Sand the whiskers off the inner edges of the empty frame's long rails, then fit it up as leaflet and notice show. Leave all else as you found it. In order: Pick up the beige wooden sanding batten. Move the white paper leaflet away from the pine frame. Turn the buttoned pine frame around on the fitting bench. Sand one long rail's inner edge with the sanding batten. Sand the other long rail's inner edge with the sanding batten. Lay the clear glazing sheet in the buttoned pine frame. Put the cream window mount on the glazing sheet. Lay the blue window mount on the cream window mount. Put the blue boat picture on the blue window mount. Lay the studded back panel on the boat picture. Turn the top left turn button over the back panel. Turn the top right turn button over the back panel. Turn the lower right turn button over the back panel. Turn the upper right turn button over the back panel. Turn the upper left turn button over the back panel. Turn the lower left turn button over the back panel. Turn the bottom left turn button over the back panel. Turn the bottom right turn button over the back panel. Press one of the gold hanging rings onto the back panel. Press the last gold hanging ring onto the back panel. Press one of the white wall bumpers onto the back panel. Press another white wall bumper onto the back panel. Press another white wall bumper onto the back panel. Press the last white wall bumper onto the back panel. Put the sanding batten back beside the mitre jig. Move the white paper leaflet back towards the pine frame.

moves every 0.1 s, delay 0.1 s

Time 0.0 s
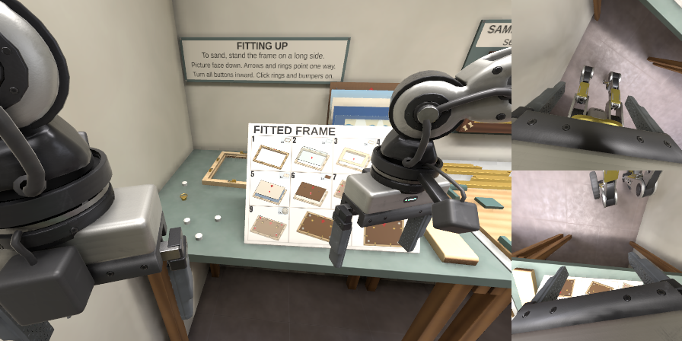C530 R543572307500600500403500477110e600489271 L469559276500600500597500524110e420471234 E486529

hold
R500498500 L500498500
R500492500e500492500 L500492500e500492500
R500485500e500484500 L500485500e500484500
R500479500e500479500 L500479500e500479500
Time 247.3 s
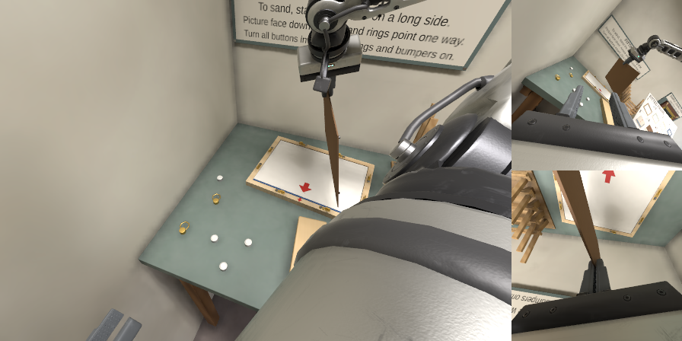C546 R541568374524586545404527500002e583493312 L453598268538500593577445468049e475598158 E453546

R486506501500469494500
R486506501500469494500
R485506500501469494500
R485506499501469494500
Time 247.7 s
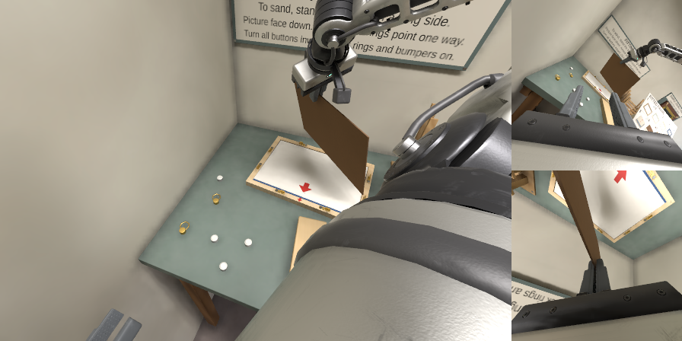C546 R535571374510584553414534462002e585493310 L453598268538500593577445468049e475598158 E453546

R486507499501470493500
R491511500502470493500
R497516500503472493500
R505520501505478493500
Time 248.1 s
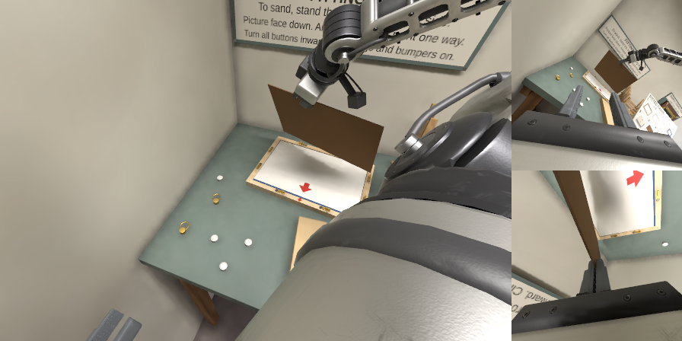C546 R530576374491582556447544427002e586493308 L453598268538500593577445468049e475598158 E453546

R509520501505485494500
R507513500502493497500
R503504500500498499500
hold
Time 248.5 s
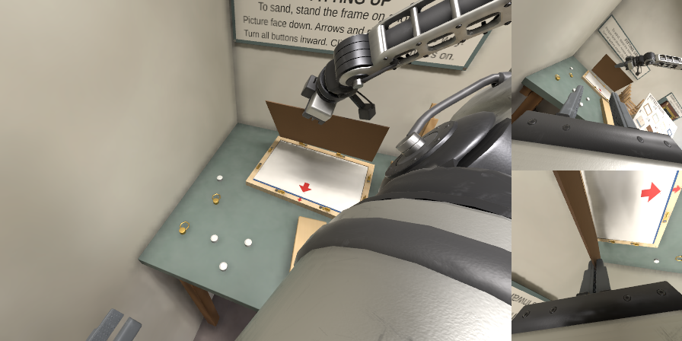C546 R533582374487580558460549423002e587494308 L453598267538500593577445468049e475598158 E453546

R500499500501500499500
hold
hold
R501503500
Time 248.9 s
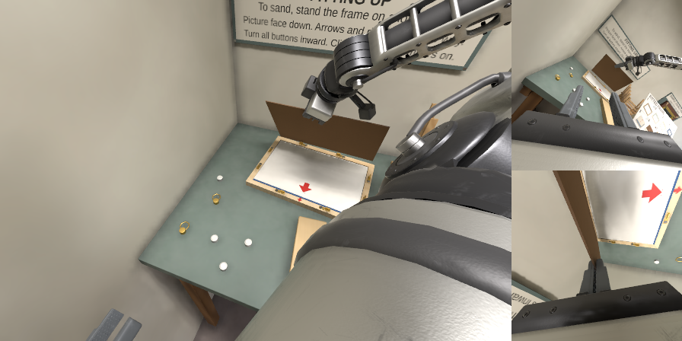C546 R533582375487580558461550423002e587495308 L453598268538500593577445468049e475598158 E453546

R501506501
R503510502
R504513503
R503512503
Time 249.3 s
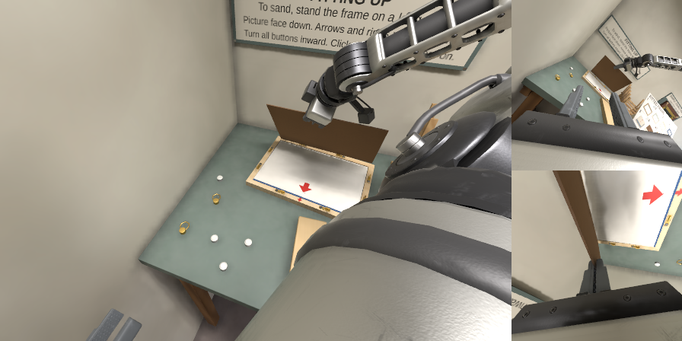C546 R534585375487580558461550423002e588496310 L453598268538500593577445468049e475598158 E453546

R502509503
R501505503
R500502502
R500501501500500500500
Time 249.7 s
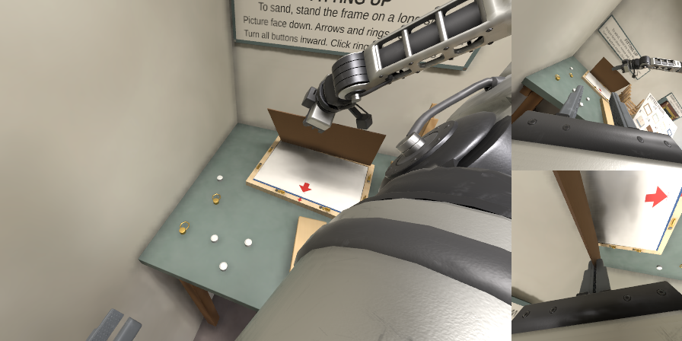C546 R535589377487580559461550423002e588500312 L453598268538500593577445468049e475598158 E453546

R500501500501500501500
R502502500501499502500
R504502499
R505502499501498501500
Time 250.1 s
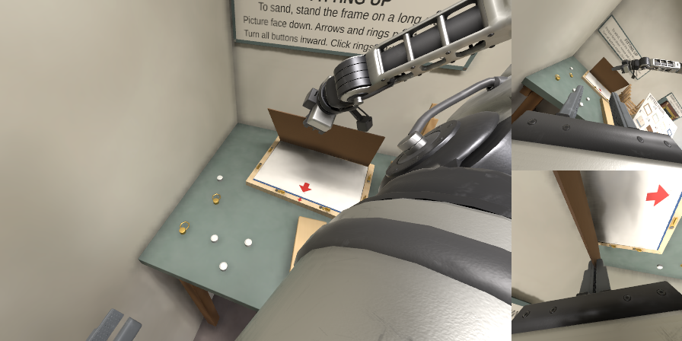C546 R535589377484579559460550423002e589500311 L453598268538500593577445468049e475598158 E453546

R505502499501499501500
R505501499500499501500
R503502499500500501510
R500505495498501499507
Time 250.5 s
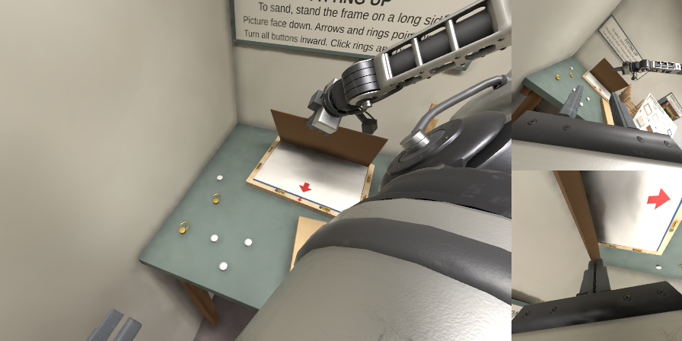C546 R537590376482578560460550423010e590500309 L453598268538500593577445468049e475598158 E453546

R497510489495502496512
R494518481492504493500
R492525475489506491514
R491531473487507490500
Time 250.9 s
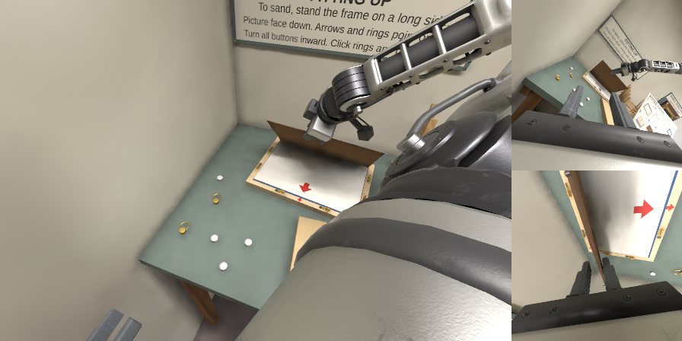C546 R535596370490584554460546421030e588501313 L453598268538500593577445468049e475598158 E453546

R492535474487507490503
R493536477489506491500
R493535481490505493500
R494533486493504494500
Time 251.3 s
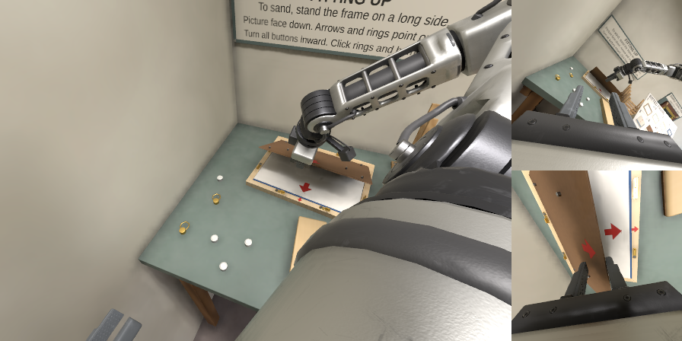C546 R531612359508593536458536417033e585521324 L453598268538500593577445469049e475598158 E453546

R496531490495503496500
R497530492496502497500
R497527492497501497500
R496520491498501498500
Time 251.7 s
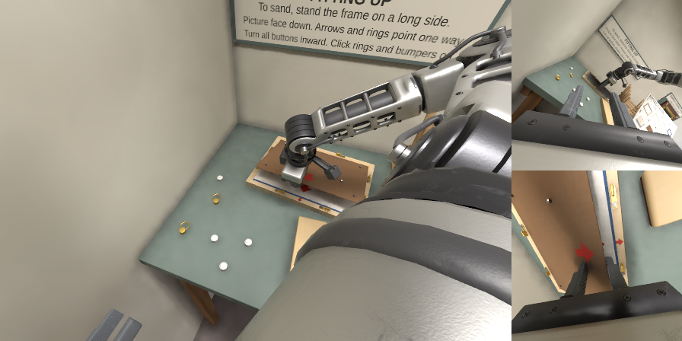C546 R530624355514594530457533416034e584534326 L453598268538500593577445468049e475598158 E453546

R495509491
R495493490
R495480491
R496471492500501500500
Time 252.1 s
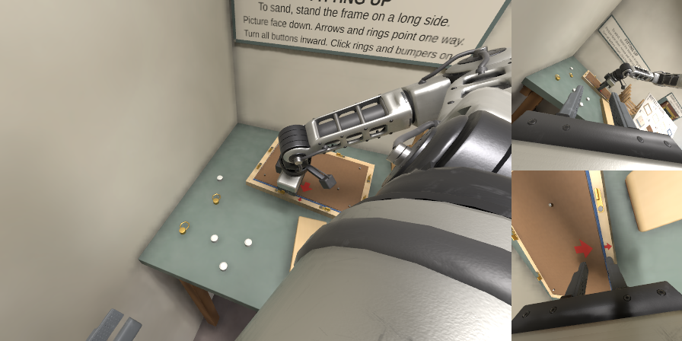C546 R528624351515594529457533416033e583538327 L453598268538500593577445468049e475598158 E453546

R498468494500504501497
R505476501500513503500
R513489508500524506496
R521503516501535508500
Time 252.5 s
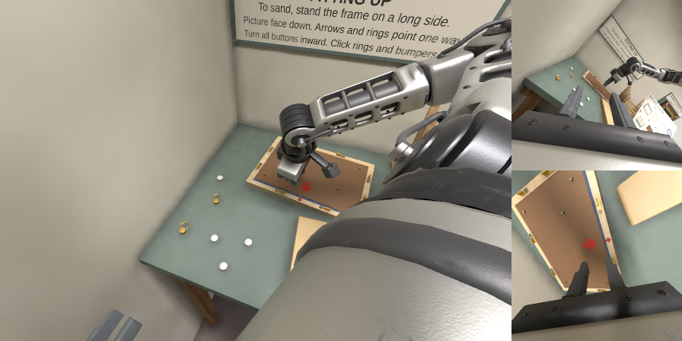C546 R530614351516595526440531426026e584529326 L453598268538500593577445468049e475598158 E453546

R526512521502542509496
R528515523502544510500
R529514521502545511497
R531510511502545512500
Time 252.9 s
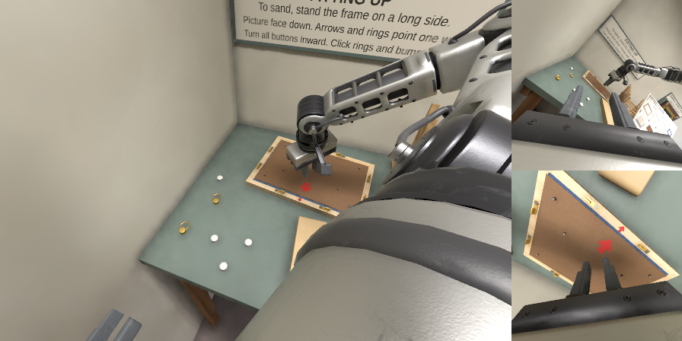C546 R540619359517597519407522471019e585525325 L453598268538500593577445468049e475598158 E453546

R533506497503544513500
R538500478503543514500
R539495462503542516500e505452476
R532493459503543515500e507462474
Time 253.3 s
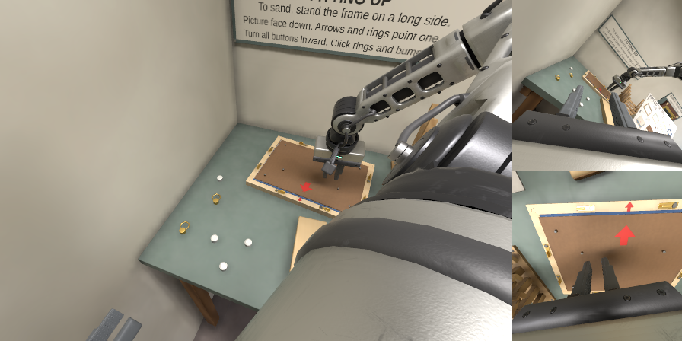C546 R555621354508599515407503535019e586512321 L453598267538500593577445468049e475598158 E453546

R520495463502544513500e508479478
R505501474499545509500e510497487
R492505483496545506500
R484508489494546504500
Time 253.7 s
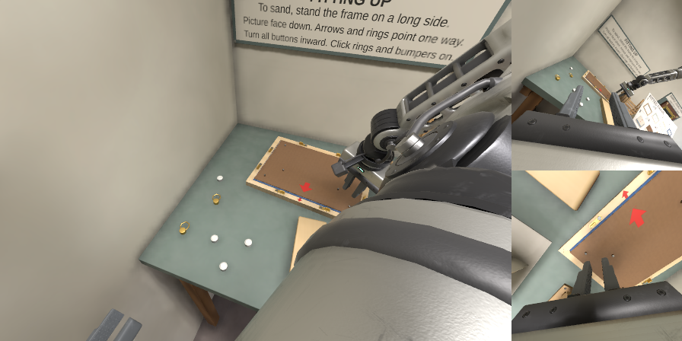C546 R562620341501599514449488585019e589502312 L453598268538500593577445468049e475598158 E453546

R481508491494546503500
R479507492495546503500
R480507492495545503500
R484506493496537503500
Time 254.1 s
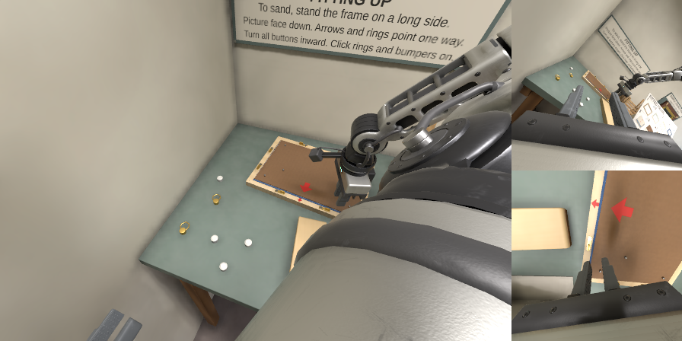C546 R553623337502600504514495599019e591510314 L453598268538500593577445468049e475598158 E453546

R489504495497526502500
R494502497498514501500
hold
hold
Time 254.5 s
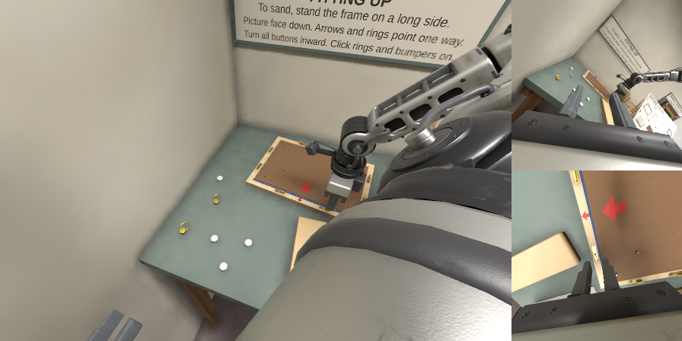C546 R549624335500600500546500589019e591514316 L453598268538500593577445468049e475598158 E453546

hold
R500509500500499500500
R500518500500498500500
R500517500
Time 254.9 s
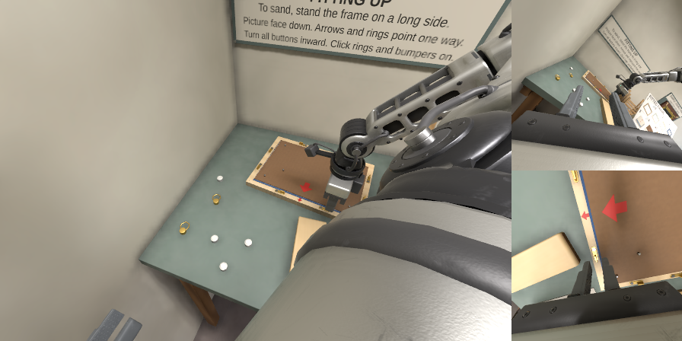C546 R549627335500600500545500589019e591515317 L453598268538500593577445468049e475598158 E453546

R500510501500499500480
hold
R500502500500495500500
R501502504500476500500
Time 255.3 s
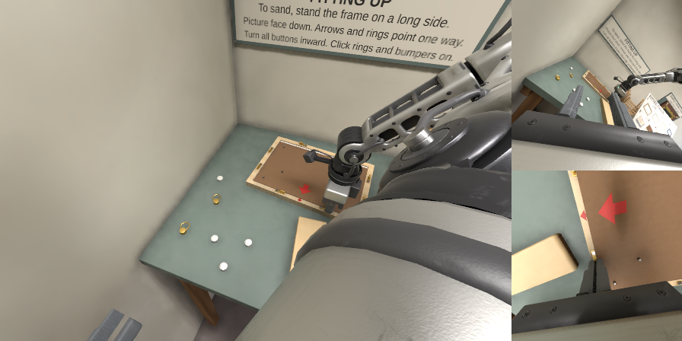C546 R549630335500600500543500590002e590518319 L453598268538500593577445468049e475598158 E453546

R501502507500456500500
R500502508500444500500
R498502508500440500500
R496502510500438500500
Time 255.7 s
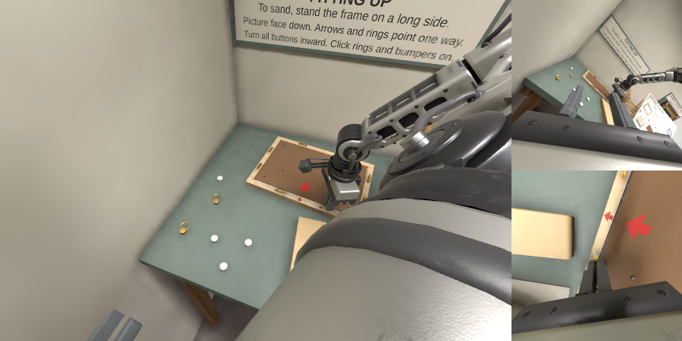C546 R550630338501600500471500596006e589518320 L453598268538500593577445468049e475598158 E453546

R494502508500437500500
R493502507500438500500e500507502
R492502505500443501509
R493501504500463501500
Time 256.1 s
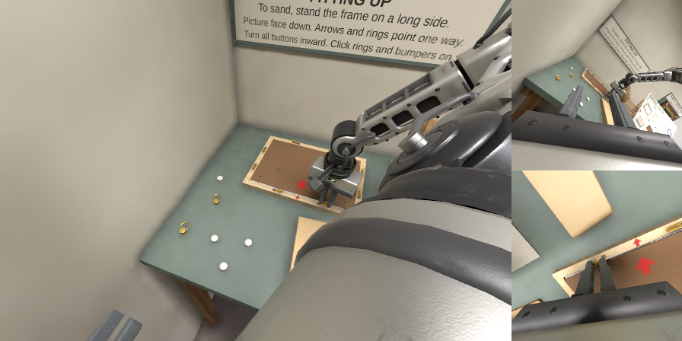C546 R547630341501600500409501540018e588520321 L453598268538500593577445468049e475598158 E453546

R497501501
hold
R499500500500501500500
R499495500500511500500
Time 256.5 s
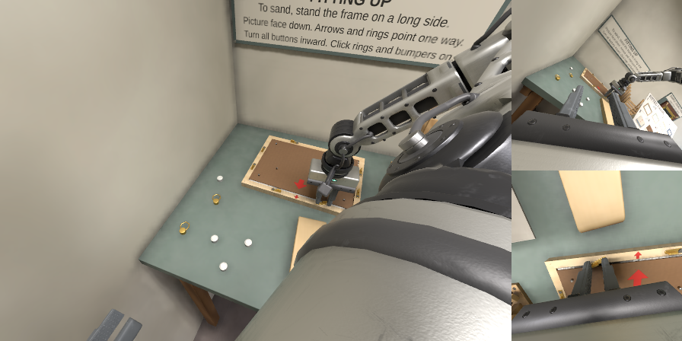C546 R547630341501600500404501529019e588521321 L453598268538500593577445468049e475598158 E453546

R497489501500523501500
R491488503500537501500
R483490505500547500500
R472494508500551500500
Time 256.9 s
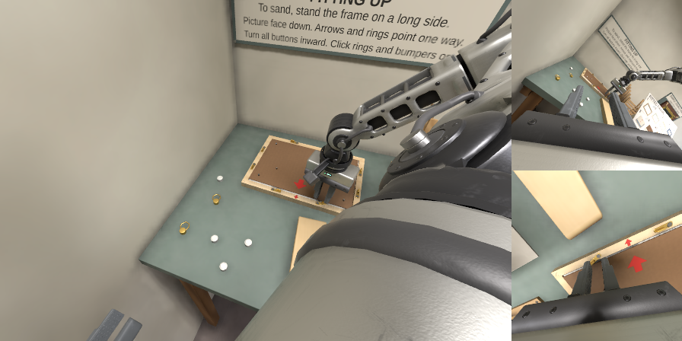C546 R544627342500600500424500565019e589519320 L453598268538500593577445468049e475598158 E453546

R463496512500551500500
R459499514500551500500
R459502513500552500500
R467504510501552500500
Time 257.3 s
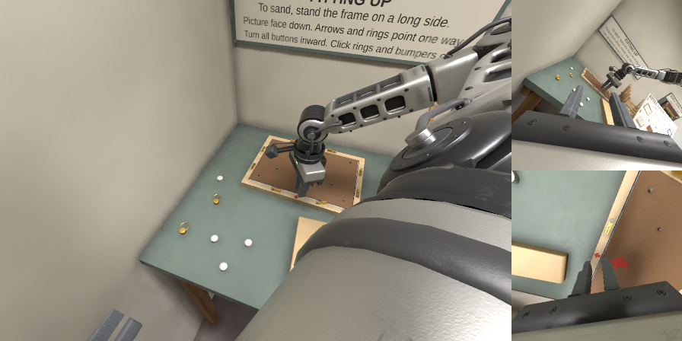C546 R528625347500600500490501599019e586529324 L453598268538500593577445469049e475598158 E453546

R478506507501548500500
R489508504500531500500
R496510501
R500509500
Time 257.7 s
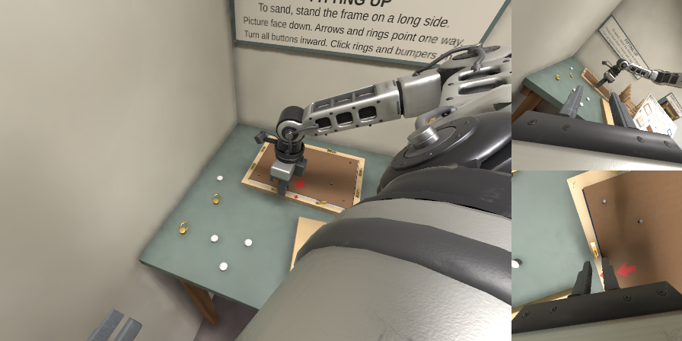C546 R520628350500600500545500590019e580540328 L453598268538500593577445469049e475598158 E453546

R501508499500500500481
R501504500500499500500
R500501501500494500500
R500500503500476500500
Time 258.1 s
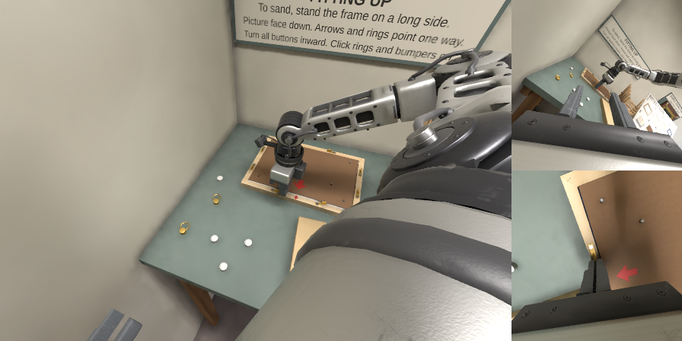C546 R520631350501600500543500590002e580541329 L453598268538500593577445468049e475598158 E453546

R501500507500456500500
R500500509500445500500
R499500509500441500500
R497500508500443500500
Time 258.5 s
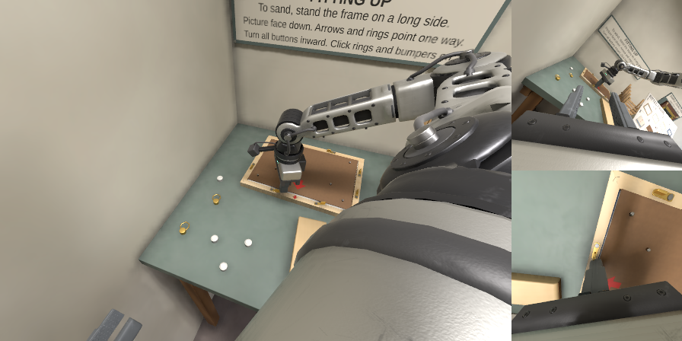C546 R520631352501600500480500598000e579542329 L453598268538500593577445468049e475598158 E453546

R498500505500465500500
R499500502500488500500
R500500500
hold
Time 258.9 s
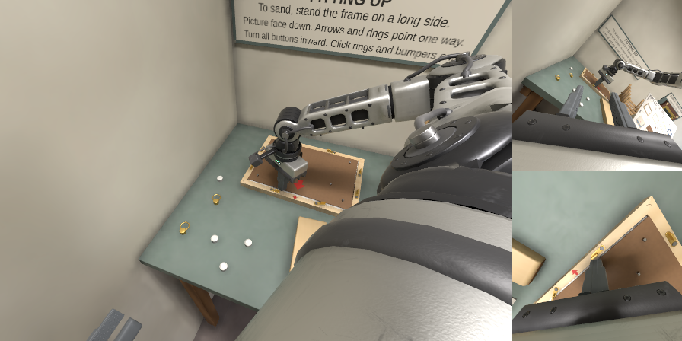C546 R520631354501600500441500581000e578543329 L453598268538500593577445468049e475598158 E453546

R500498500500500500500
R500491500
R505486498500503500519
R517487492500511500500
R529492485500519500500
